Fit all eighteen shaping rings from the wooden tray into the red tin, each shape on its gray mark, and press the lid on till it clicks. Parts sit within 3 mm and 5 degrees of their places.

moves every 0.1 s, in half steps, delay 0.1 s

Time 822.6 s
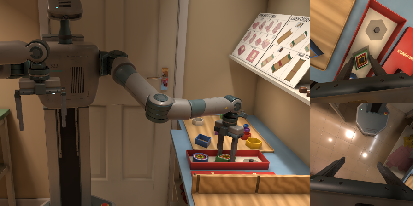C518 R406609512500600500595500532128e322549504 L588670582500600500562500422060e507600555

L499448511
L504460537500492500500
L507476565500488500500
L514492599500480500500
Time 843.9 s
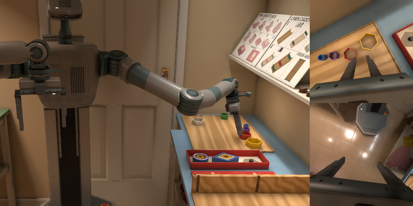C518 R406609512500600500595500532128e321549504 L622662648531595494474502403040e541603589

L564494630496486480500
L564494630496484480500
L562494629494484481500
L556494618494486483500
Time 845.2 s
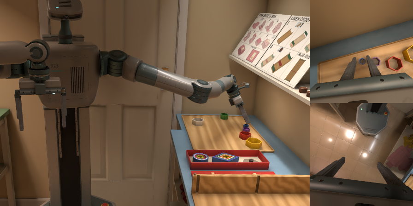C518 R406609512500600500595500532128e321549504 L642661687550587495490500400040e557600624

L496530501
L496542501
L496542501
L498532501
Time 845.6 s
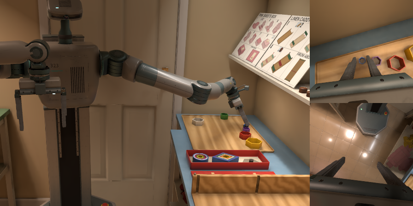C518 R406609512500600500595500532128e321549504 L642666688550587495490500400040e556602624

L498516501
hold
hold
L498498501500500500480
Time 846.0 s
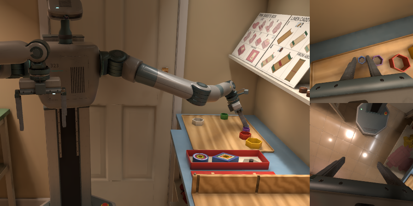C518 R406609512500600500595500532128e321549504 L642670687550587495490500400040e556603624

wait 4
L498496501500500500492
hold
hold
L496482501
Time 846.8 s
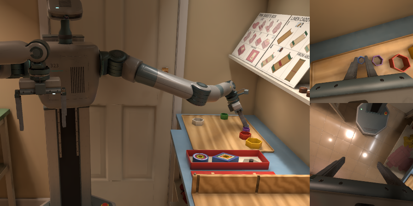C518 R406609512500600500595500532128e321549504 L642670687550587495490500400027e556603624

L496466501
L497446499
L495438491
L490450463e493492460
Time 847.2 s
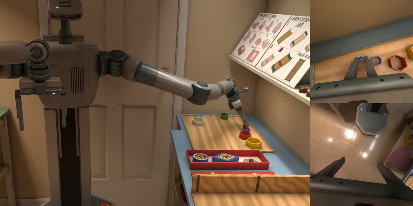C518 R406609512500600500595500532128e321549504 L642666687550587495490500400027e556602624

L483470430497498499500
L477486398499496498500
L472492377500494500500
L468496365500494500500
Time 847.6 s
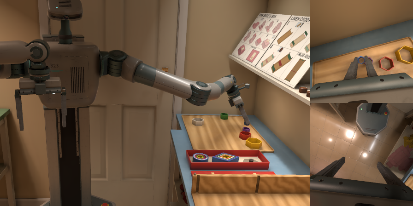C518 R406609512500600500595500532128e321549504 L640660678550586495491500400027e554601614

L467496361500492500500
L467498363
L467498363500494500500
L467498361500494500500
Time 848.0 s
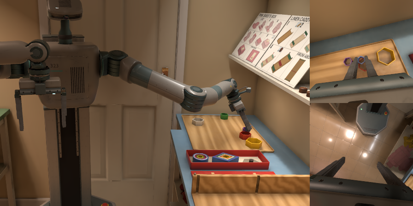C518 R406609512500600500595500532128e321549504 L635660654550586498495500400027e545601592

L467496361500494500500
L467496361500494500500
L469496361500494500500
L469498361498494501500
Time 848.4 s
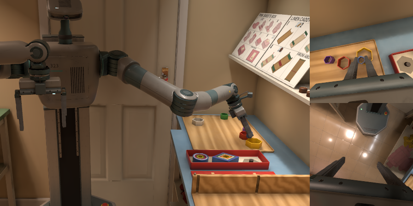C518 R406609512500600500595500532128e322549504 L629660631550586500499500400027e532600575

L467498361498494501500
L467498361500494500500
L467498363500494500500
L469500373500494500500
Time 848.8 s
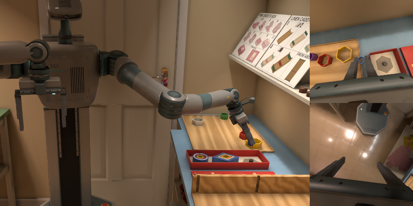C518 R406609512500600500595500532128e322549504 L624660607550586501503500400027e518599562

L474502391500494500500
L481502422
L488500451
L492498477
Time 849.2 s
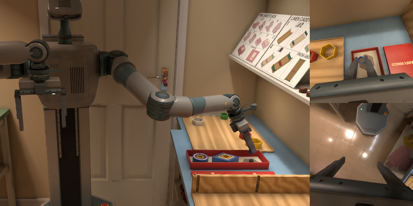C518 R406609512500600500595500532128e322549504 L620660588550587503506500400027e508598554

hold
hold
hold
hold
hold
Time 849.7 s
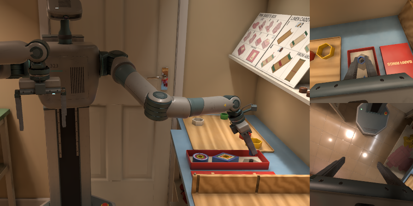C518 R406609512500600500595500532128e322549504 L619660584550587503506500400027e506597553

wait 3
L498502501500498500500
L500508500
L500518500
L498526501
L499534503
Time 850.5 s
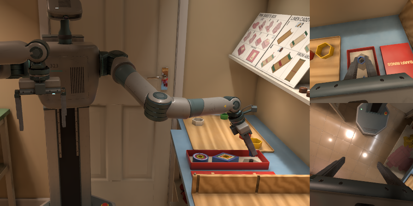C518 R406609512500600500595500532128e322549504 L620662584550587504507500400027e506598554

L499540503
L499536503
L498528501
hold
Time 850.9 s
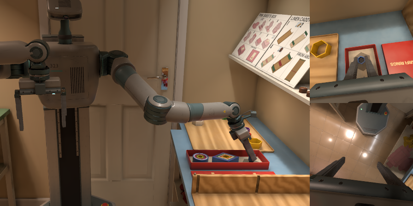C518 R406609512500600500595500532128e322549504 L620669584550587504507500400027e506602555

hold
hold
L498498501500500500510
L498498501500500500507
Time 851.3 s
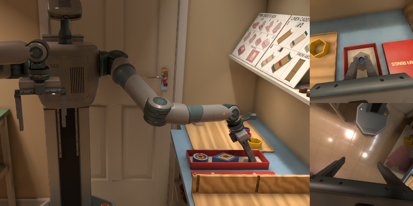C518 R406609512500600500595500532128e322549504 L620670584550587504507500400027e506604555

hold
hold
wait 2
L499484503
L499468503
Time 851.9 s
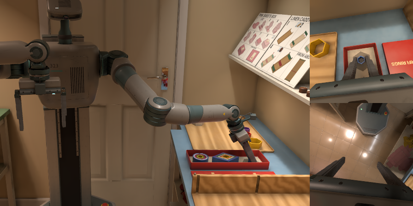C518 R406609512500600500595500532128e322549504 L620671584550587504507500400034e506604555

L497450505
L500440513
L504452537499496503500
L512470568499490504500e539474517
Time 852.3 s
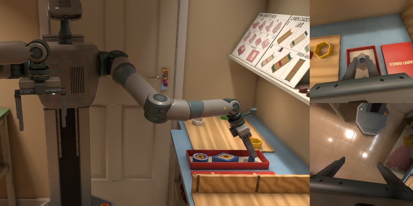C518 R406609512500600500595500532128e322549504 L620663585550587504507500400034e506600554

L519488601498486507500
L524496623498484507500
L526498637498482507500
L525500639498480507518
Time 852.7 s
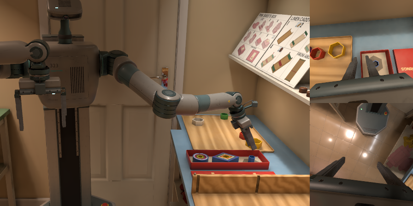C518 R406609512500600500595500532128e322548504 L623661602546588507515500401034e515596558

L526498641498480507500
L526498641496480508500
L526498641496482508500
L526498641498482507500
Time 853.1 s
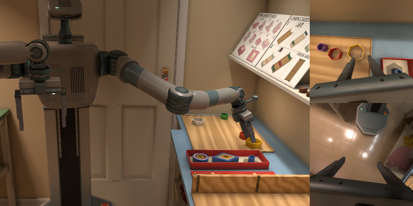C518 R406609512500600500595500532128e321549504 L628661626541590510526499404052e528596569

L526498641498482507500
L525496639498480507500
L523498640498480507500
L522500638498482507500
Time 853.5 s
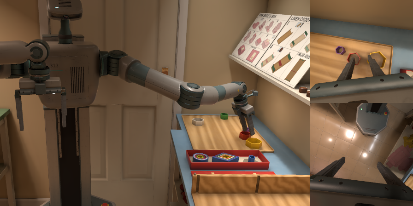C518 R406609512500600500595500532128e321549504 L633661649536592513537499407052e541595585

L521500628497484505500
L519498609497486505500
L513496578499490503500
L507496548501492502500
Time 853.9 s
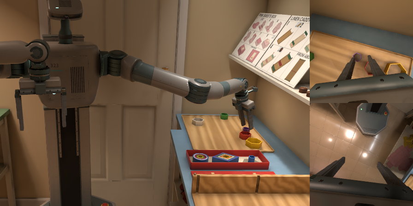C518 R406609513500600500595500532128e321549504 L637662670531594515545500411052e551594602

L501496523
hold
hold
hold
L499504503
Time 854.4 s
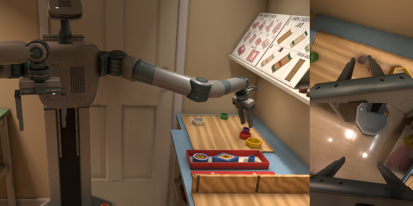C518 R406609512500600500595500532128e321549504 L637662674530594516548500412052e554594607

L498512501499502498500
L498528501
L498540501
L498538501
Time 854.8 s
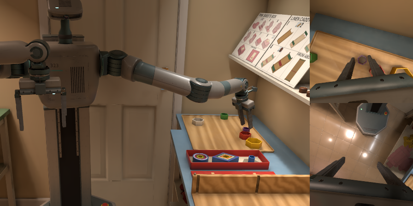C518 R406609512500600500595500532128e321549504 L637664674530594516547500412052e553595608

L498530501
hold
hold
hold
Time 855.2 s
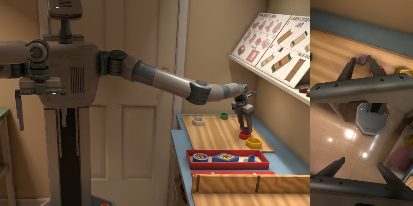C518 R406609512500600500595500532128e321549504 L637670674530594516547500412052e553598608

L498498501500500500479
hold
hold
hold
